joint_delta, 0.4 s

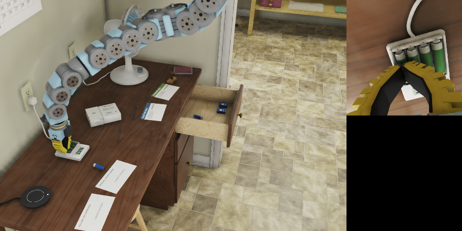R joints 5 25 -24 -4 -14 -23 -131, 633 327 195, 0 -5 -100, -1 -100 5, 0. Torso joints 387. Base. Camera -142 1401 1262, 23 -78 -58, -96 -28 0

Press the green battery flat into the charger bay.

R499498502496495506503500 T499 B500500500
